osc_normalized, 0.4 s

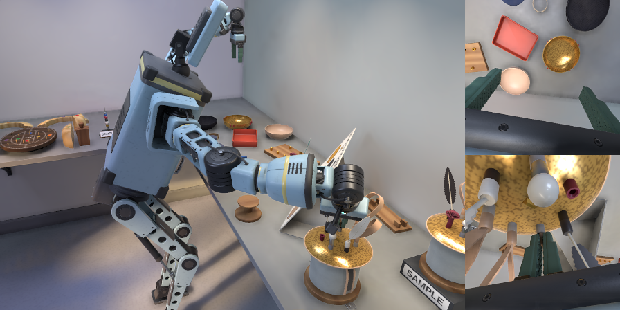R 449 -674 183, 29 42 -86, -83 56 -1, 5. L 455 437 421, 0 0 -100, 0 100 0, 110. Base. Camera -46 -1366 774, 23 87 -44, 97 -25 1

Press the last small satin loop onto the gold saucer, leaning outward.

[0.003, 0.014, -0.100, 0.000, 0.000, 0.000, 1.00, 0.000, 0.000, 0.000, 0.000, 0.000, 0.000, -1.00, 0.000, 0.000, 0.000]
